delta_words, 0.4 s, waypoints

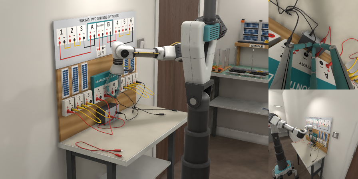R -115 673 2216, -11 99 5, -44 0 -90, 3, tips 0 -12 199, 2 2 198, -7 6 199. Base. Camera 1631, 0 27 96, 100 0 0

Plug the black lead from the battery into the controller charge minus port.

R left 2 away 1 tipaway 0 close 3t500506498i495497498m505494497 B500500500
